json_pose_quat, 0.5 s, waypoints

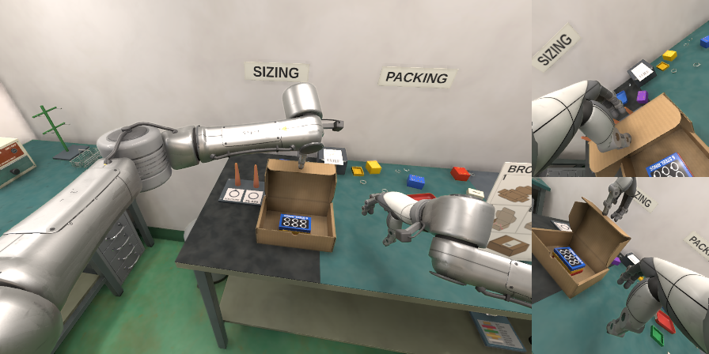R 607 -212 963, 19 7 -98, 92 32 21, 76, tips 11 5 134, 26 96 136, 7 97 135, -11 43 71. L 761 -7 1051, -1 0 -100, -100 1 1, 40, tips 14 -23 134, 26 -79 135, 7 -79 135, -11 -44 71. Base. Head 9 37. Camera 143 11 1447, 79 12 -60, 15 -99 0
{"right": {"position": [0.607, -0.212, 0.963], "rotation": [0.059, 0.577, 0.810, 0.086], "gripper": 0.076, "thumb": [0.011, 0.005, 0.134], "index": [0.026, 0.096, 0.136], "middle": [0.007, 0.097, 0.135], "ring": [-0.011, 0.043, 0.071]}, "left": {"position": [0.761, -0.007, 1.051], "rotation": [0.002, 0.704, -0.710, -0.002], "gripper": 0.040, "thumb": [0.014, -0.023, 0.134], "index": [0.026, -0.079, 0.135], "middle": [0.007, -0.079, 0.135], "ring": [-0.011, -0.044, 0.071]}, "base": [0.000, 0.000, 0.000], "head": [0.149, 0.645]}

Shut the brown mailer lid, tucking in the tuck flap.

{"right": {"index": [0.026, 0.097, 0.136]}, "left": {"position": [0.750, -0.007, 1.016], "rotation": [0.001, 0.704, -0.710, -0.001], "thumb": [0.014, -0.023, 0.135], "index": [0.026, -0.078, 0.135], "ring": [-0.011, -0.043, 0.071]}, "head": [0.148, 0.645]}
